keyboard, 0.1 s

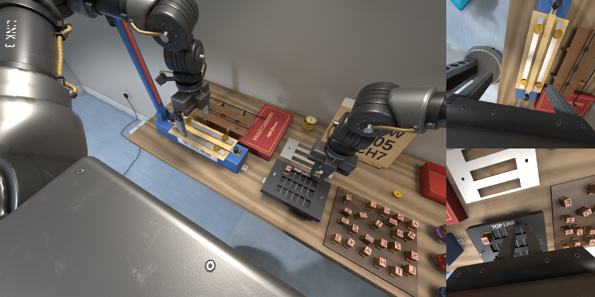R 307 525 292, 0 100 0, 85 0 -53, 22. L -88 414 422, 0 100 0, 53 0 85, 110. Base. Camera 623, 0 80 60, 100 0 0

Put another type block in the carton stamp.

R> d20 f2 s9
